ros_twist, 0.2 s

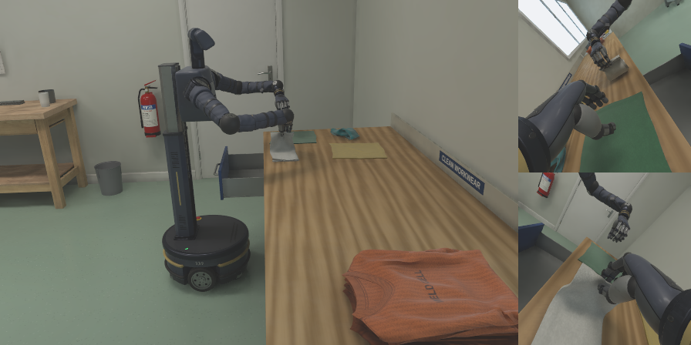R 488 -123 905, -3 41 -91, -2 91 41, 4, tips 16 42 122, 21 61 126, 4 61 126, -12 56 122, -27 57 109. L 481 186 938, 5 -30 -95, -16 94 -31, 43, tips 15 -18 124, 21 -76 125, 4 -76 125, -13 -77 122, -27 -78 110. Base. Camera 479 -2319 1490, -5 94 -34, 100 4 -4

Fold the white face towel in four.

right_twist: {linear: {x: 0.004, y: -0.074, z: 0.031}, angular: {x: 0.42, y: 0.03, z: 0.00}}
right_gripper: {position: 0.000}
right_thumb: {thumb_x: 0.000, thumb_y: 0.000, thumb_z: 0.000}
right_index: {index_x: 0.000, index_y: 0.000, index_z: 0.000}
right_middle: {middle_x: 0.000, middle_y: 0.000, middle_z: 0.000}
right_ring: {ring_x: 0.000, ring_y: 0.000, ring_z: 0.000}
right_little: {little_x: 0.000, little_y: 0.000, little_z: 0.000}
left_twist: {linear: {x: 0.000, y: 0.000, z: 0.000}, angular: {x: 0.00, y: 0.00, z: 0.00}}
left_gripper: {position: 0.044}
left_thumb: {thumb_x: 0.000, thumb_y: 0.000, thumb_z: 0.000}
left_index: {index_x: 0.000, index_y: 0.000, index_z: 0.000}
left_middle: {middle_x: 0.000, middle_y: 0.000, middle_z: 0.000}
left_ring: {ring_x: 0.000, ring_y: 0.000, ring_z: 0.000}
left_little: {little_x: 0.000, little_y: 0.000, little_z: 0.000}
cmd_vel: {linear: {x: 0.000, y: 0.000}, angular: {z: 0.00}}
